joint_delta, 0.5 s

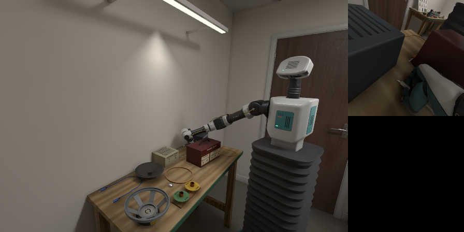R joints -3 60 53 64 -105 -157, 102 -677 -3, -17 -23 -96, -63 77 -7, 1, tips 17 35 106, 18 57 107, 7 44 65, -10 42 58, -22 41 53. Torso joints 439. Base. Camera 1095 336 646, -57 -79 -22, -81 59 0

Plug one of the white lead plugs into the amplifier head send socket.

R488559543588491702499t501504498i501495497m500500498r500501498l500501499 B500500500
